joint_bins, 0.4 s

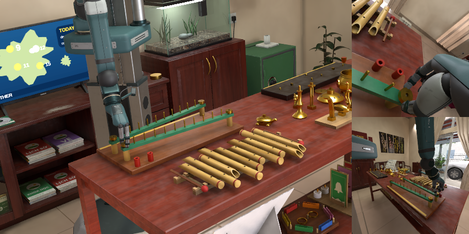R joints -34 60 110 -27 0, 486 310 870, 0 0 -100, 83 56 0, 9, tips 6 30 123, 19 63 125, 7 45 69. Torso joints 801. Base. Camera 1891 1069 1551, -87 -34 -36, -33 94 -10

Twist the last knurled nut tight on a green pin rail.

128 128 128 128 128 0 127 121 129 126 136 130 128 128 128 128 128 128 128
